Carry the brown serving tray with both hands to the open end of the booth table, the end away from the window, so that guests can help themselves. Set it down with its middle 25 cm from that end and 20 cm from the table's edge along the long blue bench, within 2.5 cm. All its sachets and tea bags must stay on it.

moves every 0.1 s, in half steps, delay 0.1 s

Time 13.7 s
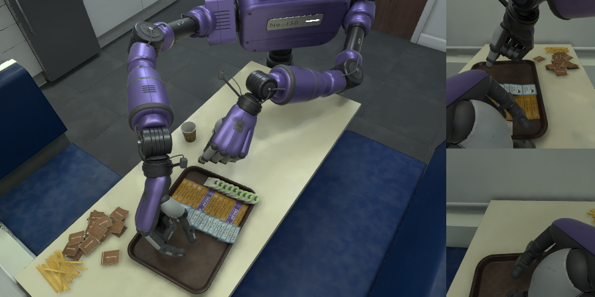C550 R461749361553580472430523433004t526558718i537606720m510571612r483566603l462566596e424673530 L476749449449585512523499597005t526442718i537394720m510429612r483435604l463434595e620727535

hold
hold
Le502492499
L500494504e511474495
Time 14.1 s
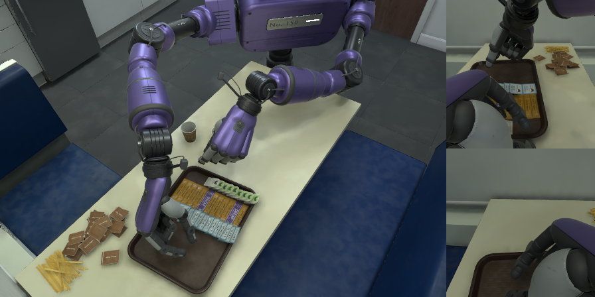C550 R461750361553580472430523433004t526558718i537606720m510571612r483566603l462566596e424673529 L476750449450585512523499597005t526442718i537394720m510429612r483435604l463434595e621726535

Le514462492
L503500501500500500500e516462491
Le514462492
Le510460493
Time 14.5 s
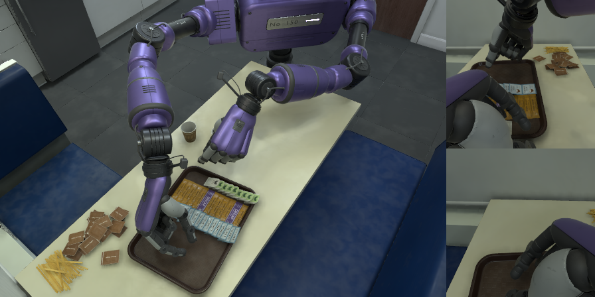C550 R461751361552581472430523433004t526558718i537606720m510571612r483566603l462566596e424673529 L476750449449585512522500597005t526442718i537394720m510429612r483435604l463434595e626717532

Le507460497
Le502468499
hold
hold
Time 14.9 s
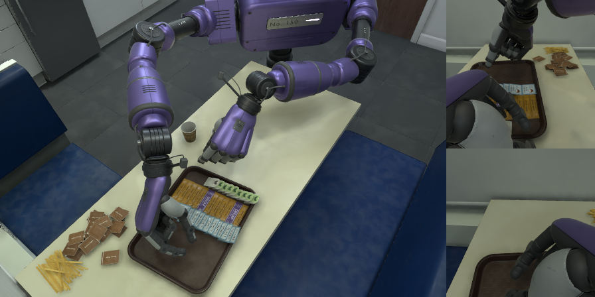C550 R461750361553580472430523433004t526558718i537606720m510571612r483566603l462566596e424673529 L476750449449585512522500597005t526442718i537394720m510429612r483435604l463434595e628709531

hold
hold
hold
R501498502 L501500497e491500504
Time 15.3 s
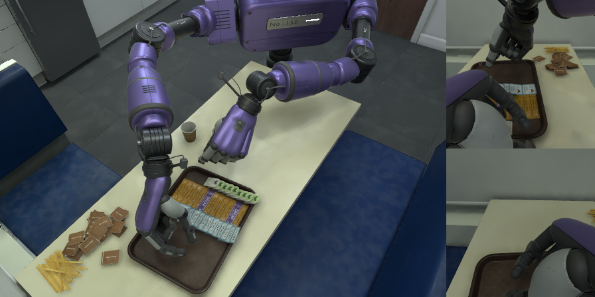C550 R461750361553580472430523433004t526558718i537606720m510571612r483566603l462566596e424673529 L476750449449585512522499597005t526442718i537394720m510429612r483435604l463434595e629709531

R501500497 L502504490e486496504
R501502493 L504508483e484494504
R501502491 L504514479e483492505
R502504488 L503520477e481494506
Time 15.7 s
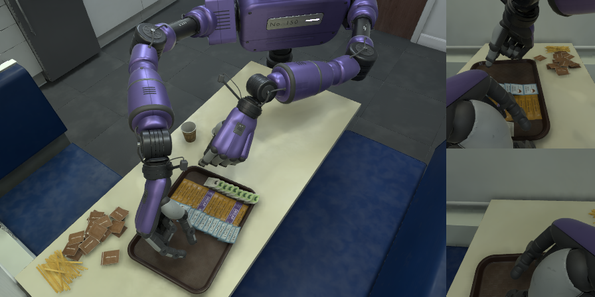C550 R461751359553581473430523433004t526558718i537606720m510571612r483566603l462566596e426675527 L477752446450585513523499597005t526442718i537394720m510429612r483435604l463434595e627705532

R503502488 L504524479e481498506
R505500487 L503528486e485504506
R502502488 L503530492e489516505
R500506489 L503530497
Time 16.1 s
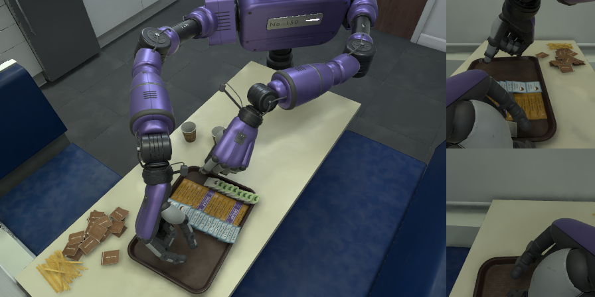C550 R461752356553581473430523433004t526558718i537606720m510571612r483566603l462566596e431678524 L477759441449585513523499597005t526442718i537394720m510429612r483435604l463434595e626703532

R502504488 L502528499
R503498492 L500518504
L500510504
R499498503 Lt498502500
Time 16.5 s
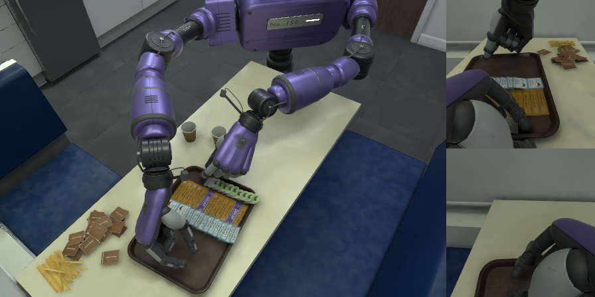C550 R462753353553581473430523433004t526558718i537606720m510571612r483566603l462566596e433679522 L477762441449585512523499597004t528441718i537394720m510429612r483435604l463434595e627705532

Lt497503500
Lt495503500
R502496504 Lt493504500
R500494504498500501500 Lt492504501
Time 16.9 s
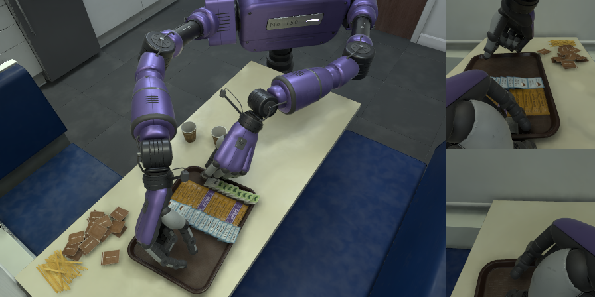C550 R462753353553580472430523433004t526558718i537606720m510571612r483566603l462566596e433679522 L477762441449585513522499597004t527442717i537394720m510429612r483435604l463434595e626705532

Lt491504501
Lt493503500i500511496
Lt496481495
Lt497479494i500511496
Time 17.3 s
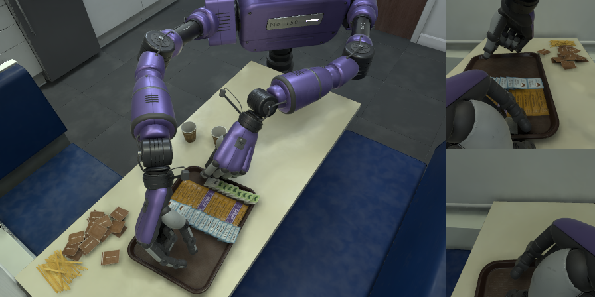C550 R462753353552580472430522433004t526558718i537606720m510571612r483566603l462566596e433679522 L477762441449585513522499597000t526439717i537402717m510429612r483435604l463434595e626705532

Lt497481495i500511496
Lt498489497i499511496
Lt499489497
Lt501490497
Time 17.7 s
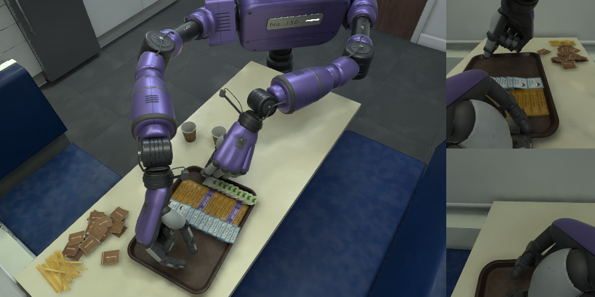C550 R462753353552580472430522433004t526558718i537606720m510571612r483566603l462566596e433679522 L477763441449585513522499597000t525431715i537404716m510429612r483435604l463434595e626705532

hold
Lt502490497
Lt502490497
hold
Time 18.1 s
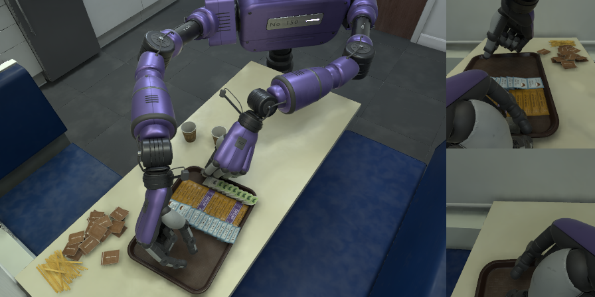C550 R462753353552580472430522433004t526558718i537606720m510571612r483566603l462566596e433679522 L477763441449585512522499597000t526431716i537403716m510429612r483435604l463434595e626705532

Lt502490497
hold
L504506505
L509506505500502500500
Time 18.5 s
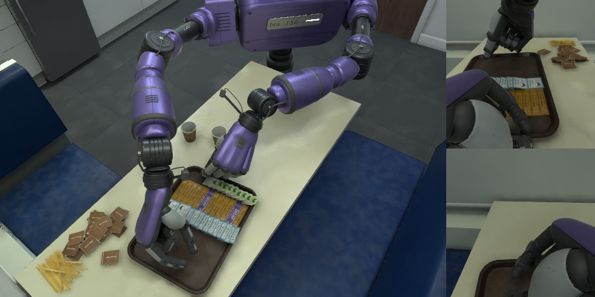C550 R462753353552580472430522433004t526558718i537606720m510571612r483566603l462566596e433679522 L477763441449585512522499597000t527431716i537403716m510429612r483435604l463434595e627705532

L518506507500506500500
L533506512500510500500
L548506516500514500500
R502498504 L559506521502518499500e555528487
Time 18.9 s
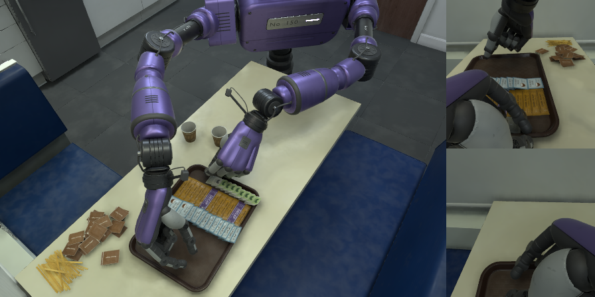C550 R462753353552580472430522433004t526558718i537606720m510571612r483566603l462566596e433679522 L484763443450585514528501596000t527431716i537403716m510429612r483435604l463434595e636707529

L566506522502520499500
L568506523502520499500
L568506523504520498500e555528492
L564506523506520498500e549508497
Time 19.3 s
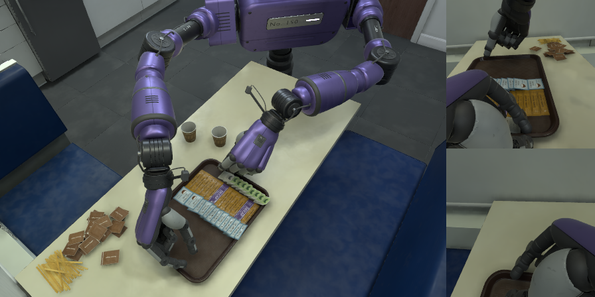C550 R462753353552581472430523433004t526558718i537606720m510571612r483566603l462566596e433679522 L498763448451585520541502591000t527430716i537403717m510429612r483435604l463434595e654708527

L556506520505518496500e534514499
L546506517503514497500e523526499
L534506514504510498500
L524506510504508498500
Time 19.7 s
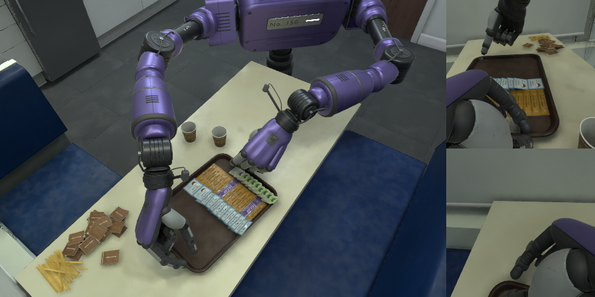C550 R462753353552581472430522433004t526558718i537606720m510571612r483566603l462566596e433679522 L508763452454585525549501587000t527430715i537403717m510429612r483435604l463434595e664708526

R500496504 L513506505
hold
L502506504
hold
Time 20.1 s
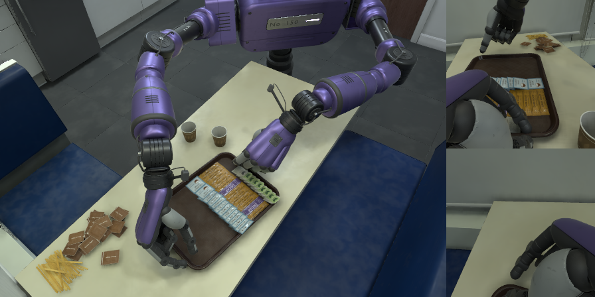C550 R462753353552580472430522433004t526558718i537606720m510571612r483566603l462566596e433679522 L509763452454585527551500586000t527430715i537403717m510429612r483435604l463434595e665709526

hold
Lt500508500i499495500
Lt501509500
Lt502510500i499495500
Lt500510501i499495500
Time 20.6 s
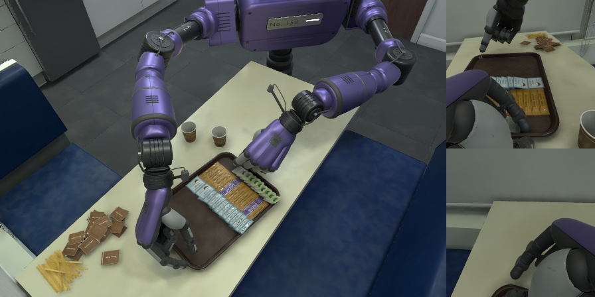C550 R462753353552580472430522433004t526558718i537606720m510571612r483566603l462566596e433679522 L509763452455585527551500586000t529435715i536399716m510429612r483435604l463434595e665709526

Lt498508502i501495500
Lt495500502
Lt494492500i501499499
L500504504499500498500t491492500
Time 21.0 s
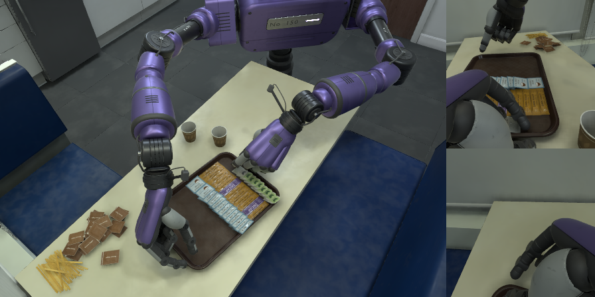C550 R462753353552580472430522433004t526558718i537606720m510571612r483566603l462566596e433679522 L509763453455585527551500586002t528439716i537393716m510429612r483435604l463434595e665709526

Lt491490499
Lt492492499
Lt495495498
L502510499t498501498
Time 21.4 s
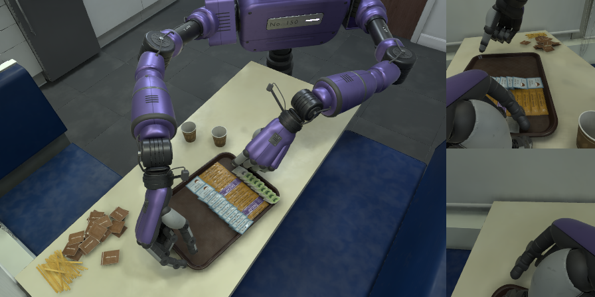C550 R462753353552580472430522433004t526558718i537606720m510571612r483566603l462566596e433679522 L509762453455585527551499586000t524429716i537394715m510429612r483435604l463434595e664708526

Lt500507499
R500498504 Lt503508499
R499502503 Lt504512501
R497508503 L499504503499504498500t503513503
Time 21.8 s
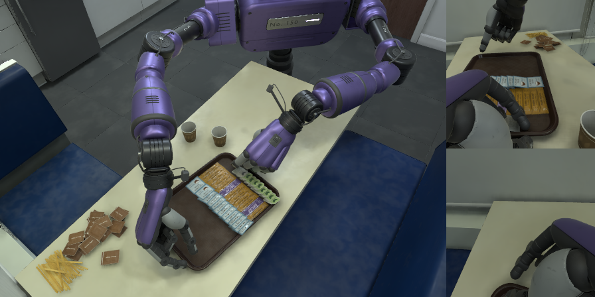C550 R462754353552580472430522433004t526558718i537606720m510571612r483566603l462566596e433680522 L510763452455585527551499586000t529436714i537394715m510429612r483435604l463434595e664709526

R497516503 L496502502500506496500t501510504
R496522502 L494502502500506496500t497500503
R499524503 L494504502499506494500t493495502
R502524504 L494506502499506494500t489493500
